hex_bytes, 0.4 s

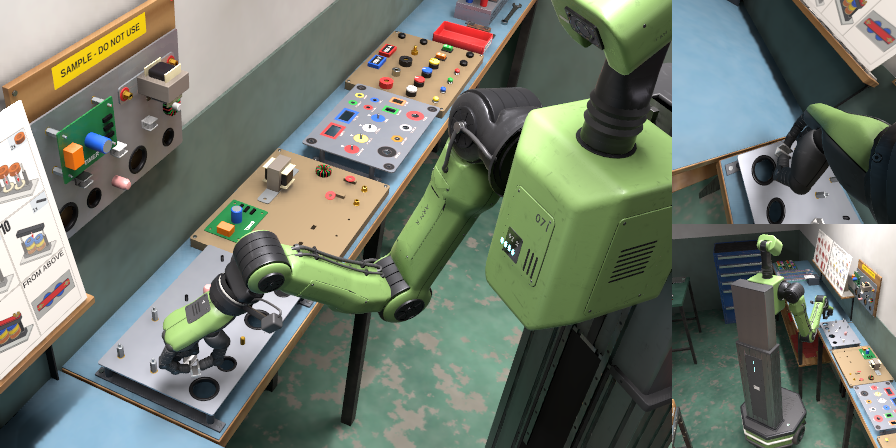R -137 947 795, 1 100 6, -96 2 -27, 3, tips 18 34 106, 18 58 109, 6 45 63, -10 43 56. Base. Camera 1011, 5 63 77, 100 -8 0

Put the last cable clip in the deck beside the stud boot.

7617B480B8188158E8FF78008008008008008008008008008008008008008007F9
